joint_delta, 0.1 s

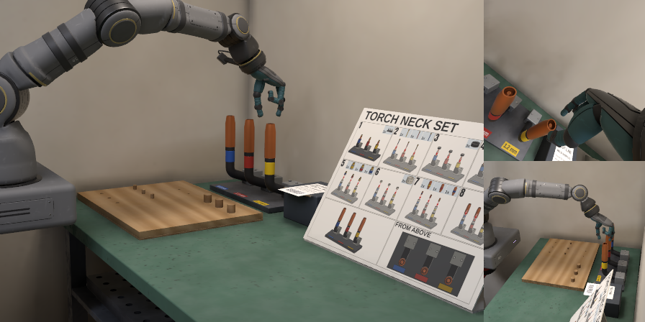R joints 26 51 50 62 124 -49 -147, 676 5 236, 0 0 -100, 99 -12 0, 21, tips 14 15 105, 12 61 106, 5 37 54. Torso joints 571. Base. Camera -169 -1265 396, 51 84 -18, 86 -52 1

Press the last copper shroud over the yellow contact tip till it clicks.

R525450533512528458483519t499487500i500514500m500499506
